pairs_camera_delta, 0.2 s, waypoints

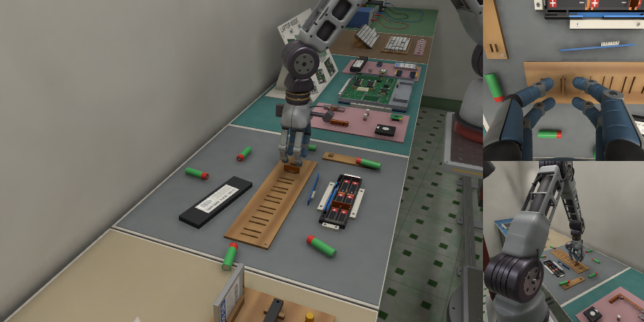R 138 -15 1101, 2 87 49, -38 46 -80, 28, tips 18 -22 146, 18 22 147, -18 22 147, -18 -22 147. Base. Camera 583, 0 -87 -49

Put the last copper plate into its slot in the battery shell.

position x=-3 y=-2 z=+3 rotation rx=+0.3 ry=-0.1 rz=+0.2 grip=+1 thumb thumb_x=+0 thumb_y=+0 thumb_z=+0 index index_x=+0 index_y=+0 index_z=+0 middle middle_x=+0 middle_y=+0 middle_z=+0 ring ring_x=+0 ring_y=+0 ring_z=+0 | base forward=+0 left=+0 turn_left=+0.0
